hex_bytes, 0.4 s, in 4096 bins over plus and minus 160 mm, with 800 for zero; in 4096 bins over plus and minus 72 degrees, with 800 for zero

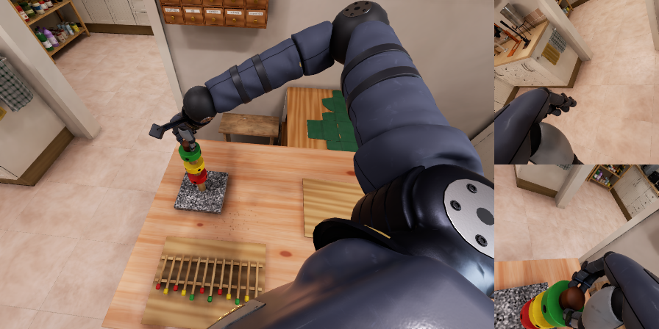R -176 479 434, 0 100 -1, -67 1 74, 24, tips 14 28 124, 24 68 125, 6 67 125, -10 40 65, -21 39 58. L -571 261 67, 0 100 0, 58 0 -81, 96, tips 15 12 123, 21 -106 124, 4 -106 125, -13 -107 122, -28 -104 102. Base. Head -35 53. Camera 767, 0 80 60, 100 0 0

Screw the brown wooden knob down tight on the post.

7FF800802801804C6FE9F8088757CD7FA7AB7E78047B37E88018007DF8108077DF800800800800800800000800800800800800800800800800800800800800800800800800800800800
